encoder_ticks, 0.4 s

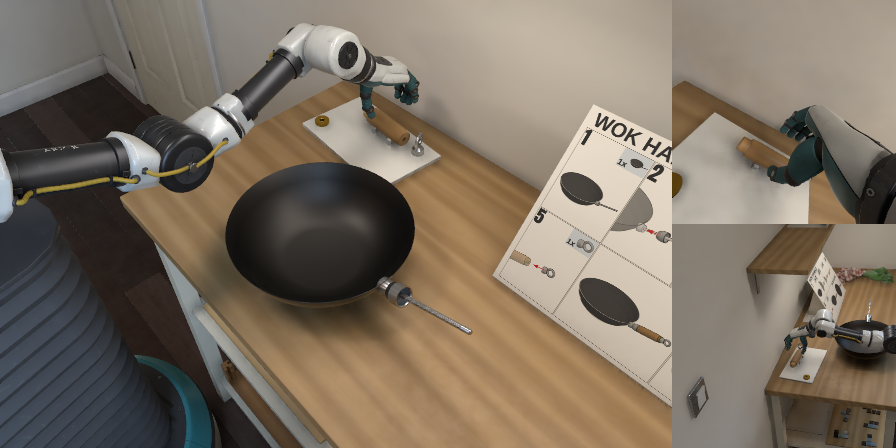R joints 62 8 47 -5 -59 14, 750 -340 80, 17 -2 -98, 94 -30 17, 57, tips 15 10 124, 21 83 126, 4 83 126, -12 83 122, -28 86 109. Torso joints 314. Base. Camera -39 -821 732, 53 42 -74, 59 -81 -3
2750,2134,2579,1991,1377,2212,57,15,10,124,21,83,126,4,83,126,-12,83,122,-28,86,109,314,0,0,2048

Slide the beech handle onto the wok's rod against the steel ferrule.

2742,2137,2573,1994,1391,2212,57,15,10,124,21,82,126,4,83,126,-12,83,122,-28,85,109,314,0,0,2048
